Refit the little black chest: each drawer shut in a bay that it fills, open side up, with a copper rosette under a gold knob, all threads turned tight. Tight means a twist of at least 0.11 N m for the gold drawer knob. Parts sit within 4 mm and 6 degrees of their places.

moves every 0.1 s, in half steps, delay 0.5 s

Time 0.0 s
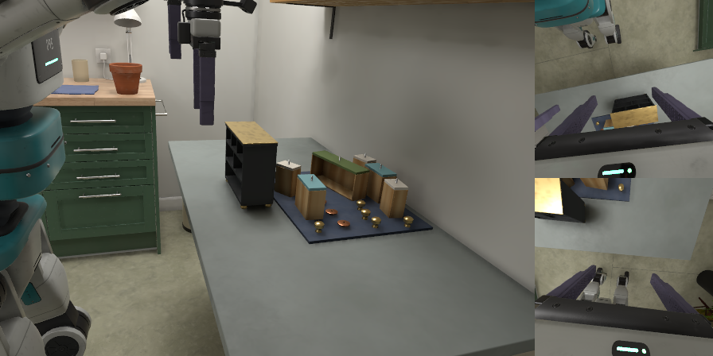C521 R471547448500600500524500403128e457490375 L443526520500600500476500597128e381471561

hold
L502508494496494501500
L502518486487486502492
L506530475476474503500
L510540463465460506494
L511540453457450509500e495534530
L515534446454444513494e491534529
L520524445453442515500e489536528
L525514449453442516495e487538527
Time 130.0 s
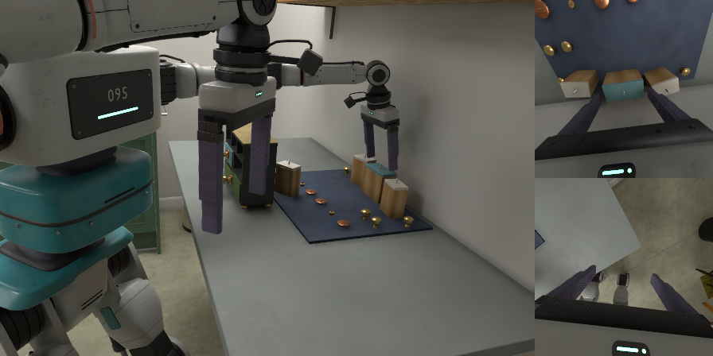C521 R493563379500600500462500407128e439507328 L591596541522597507469500595109e501537537

L502516501
L502532501
L502536501
L504530501
L502518501
hold
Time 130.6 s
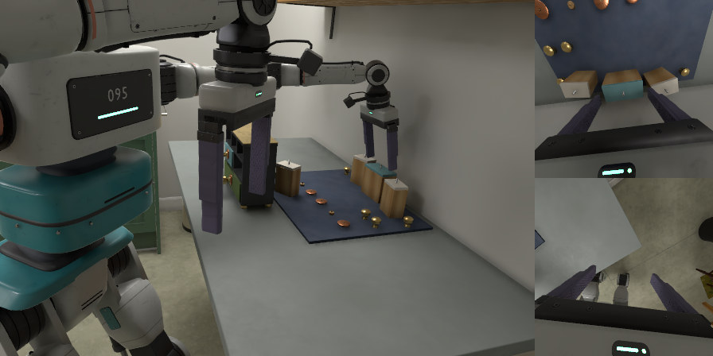C521 R493563379500600500462500407128e439507328 L591597541522597507469500595109e501537537

hold
hold
L500500500500500500479
hold
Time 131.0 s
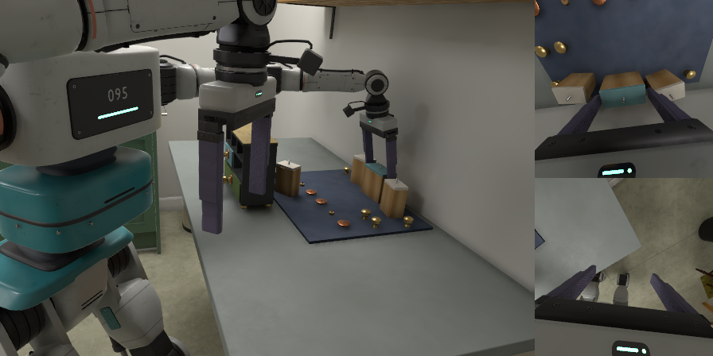C521 R493563379500600500462500407128e439507328 L592604542522597507469500595109e501540537

hold
hold
hold
hold
L497492501
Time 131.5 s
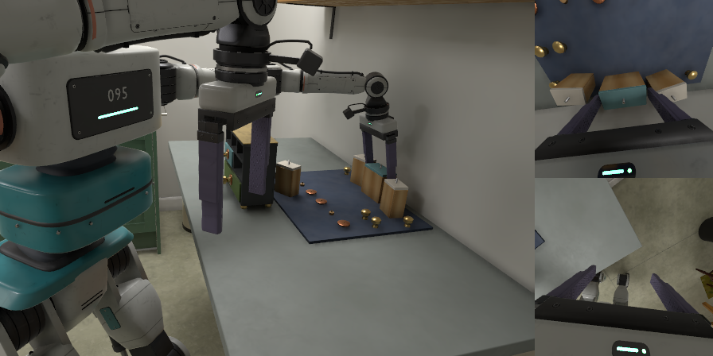C521 R493563379500600500462500407128e439507328 L592604542522597507469500595106e501540537

L496480501
L482472496
L461476490
L442484486
L430494482
L430504482
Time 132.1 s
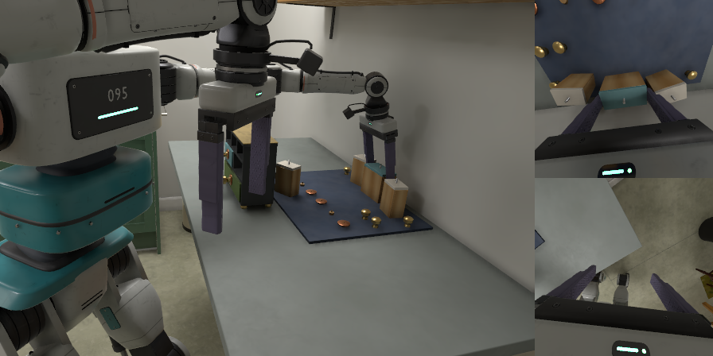C521 R493563379500600500462500407128e439507328 L591602542522597507469500595099e501539538

L438510484
L455516490
L478520495
L494516498
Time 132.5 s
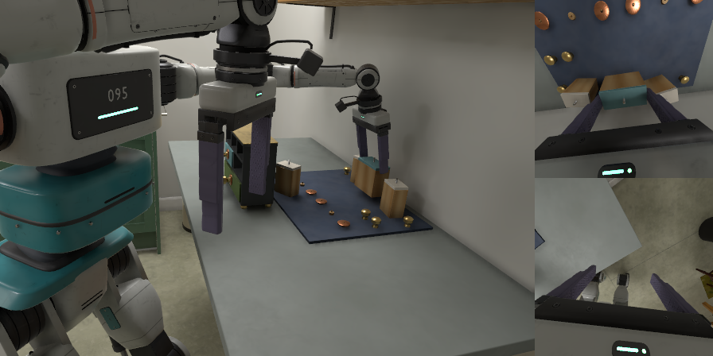C521 R493563379500600500462500407128e439507328 L582598539523597508469500595099e491539550

L499510497500500500500
hold
hold
hold
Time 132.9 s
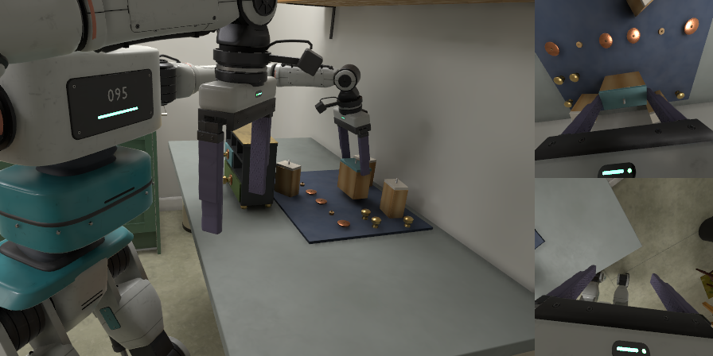C521 R493563379500600500462500407128e439507328 L570601537523597507469500595099e484539556

hold
hold
L500502500
L500504500
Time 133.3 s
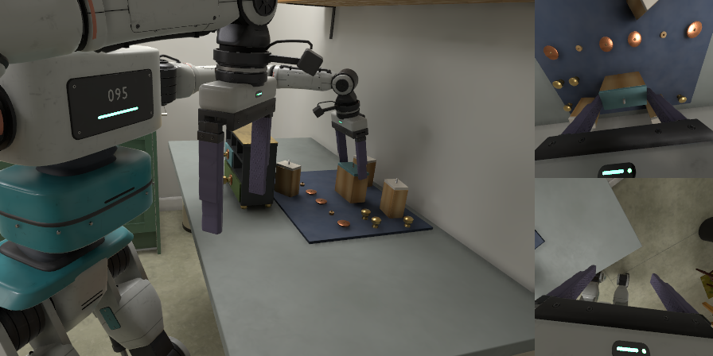C521 R493563379500600500462500407128e439507328 L570603536523597507469500595099e483539556

L500508500
L500508500
hold
L500500500
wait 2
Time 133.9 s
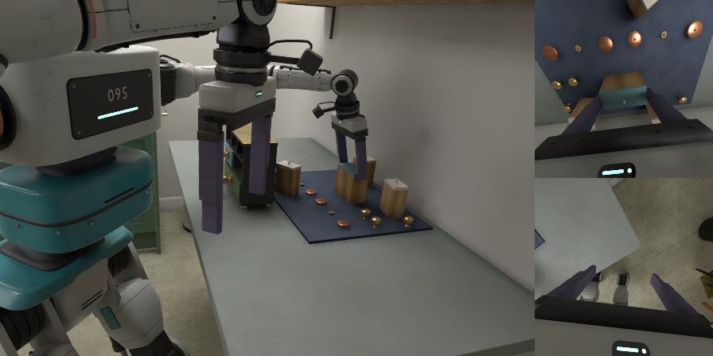C521 R493563379500600500462500407128e439507328 L570604536523597508469500595099e483540556

hold
hold
hold
L499500502500500500510
hold
hold
L500498500
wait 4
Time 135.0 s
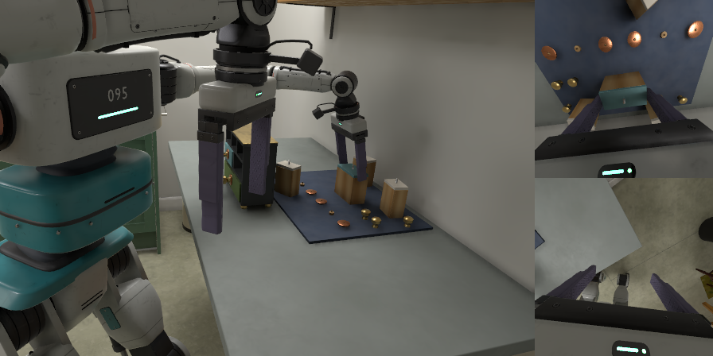C521 R493563379500600500462500407128e439507328 L570604537523597508469500595109e483540556

hold
L503500499
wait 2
L498500499500502500460
L490494493501512503460
L475488486504524508460
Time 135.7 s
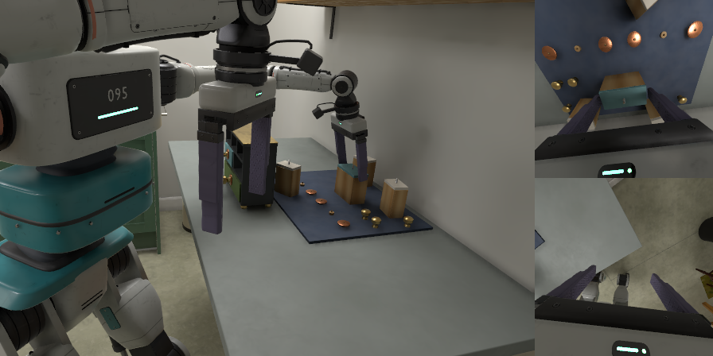C521 R493563379500600500462500407128e439507328 L570604536523597508469500595109e483540556

L456490473505546516500
L437498461503566522460
L426508455503578524490
L422522454501580523490
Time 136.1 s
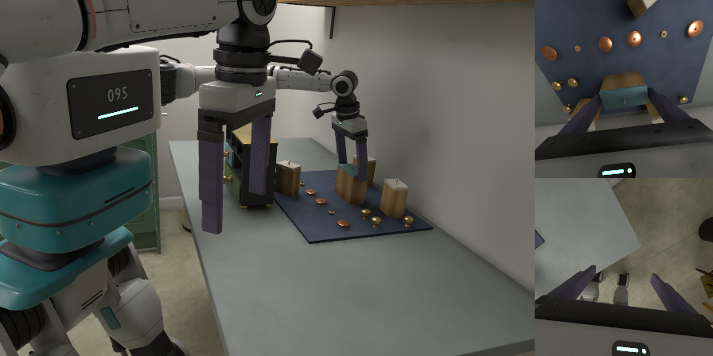C521 R493563379500600500462500407128e439507328 L568603535522597507475499597109e483540556

L437550461498566520490
L454578473499544516500
L471584485498524514500
L489562494500508506500
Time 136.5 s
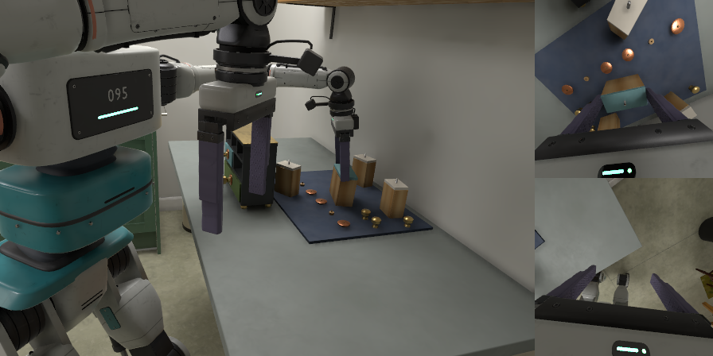C521 R493563379500600500462500407128e439507328 L556603528511599503519495598101e481539557

L498542499
L501534498
hold
L502518501501500503500
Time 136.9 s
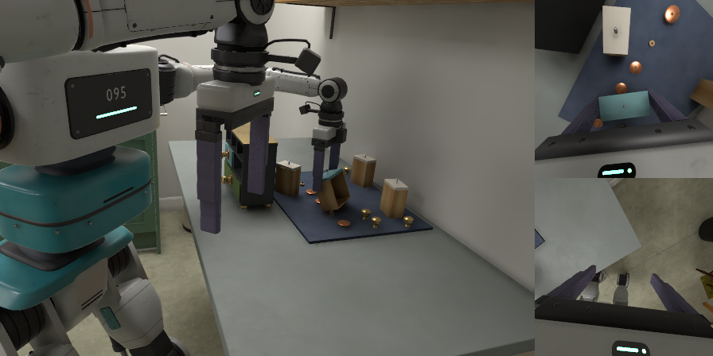C521 R493563379500600500462500407128e439507328 L546612522501600499553500585099e480541558

hold
L503516499
hold
hold
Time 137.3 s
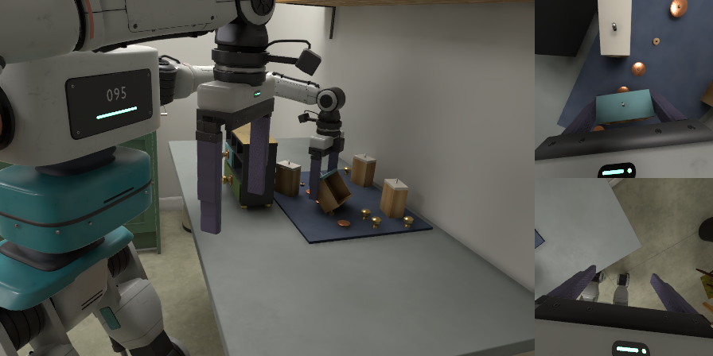C521 R493563379500600500462500407128e439507328 L546616522501600499554500584099e480541558

L511508487501510503500
L520500471501526503500
L538500441500548500500
L553506412501564498500e568504444
L558516405501570498500
